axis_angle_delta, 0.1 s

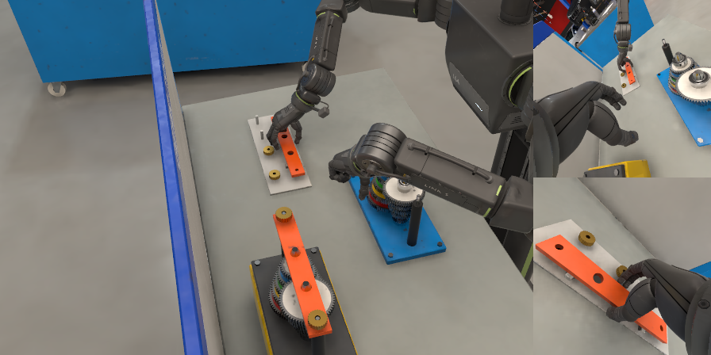R 530 -185 25, 0 0 -100, 100 -1 0, 44, tips 13 11 104, 20 68 105, 5 68 105, -8 34 56, -18 33 50. L 479 217 230, 0 0 -100, -26 97 0, 48, tips 13 -9 104, 20 -69 105, 5 -70 105, -8 -34 55, -18 -33 50. Base. Camera 756 980 1047, -10 -71 -70, -97 21 -8

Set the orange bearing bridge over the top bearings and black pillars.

right position: 0.0 0.0 0.0; rotation: 0.05 0.15 0.99 0.3; gripper: 4.1; thumb: 0.0 0.3 0.0; index: 0.0 -0.3 0.0; middle: 0.0 -0.3 0.0; ring: 0.0 0.0 0.0; little: 0.0 0.0 0.0
left position: 0.0 0.0 0.0; rotation: 0.54 0.62 -0.58 0.1; gripper: 4.8; thumb: 0.0 0.0 0.0; index: 0.0 0.0 0.0; middle: 0.0 0.0 0.0; ring: 0.0 0.0 0.0; little: 0.0 0.0 0.0
